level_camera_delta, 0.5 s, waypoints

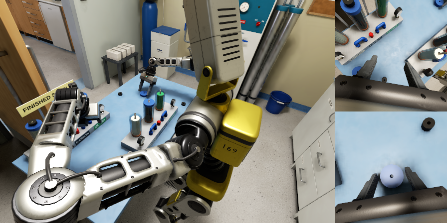R -107 685 980, -28 88 -37, -79 0 61, 67. L -267 492 479, -9 88 47, 98 0 20, 67. Base. Camera 717, 5 66 75, 100 -8 0

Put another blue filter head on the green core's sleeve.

R500509500500500500500 L500500500 B500500500
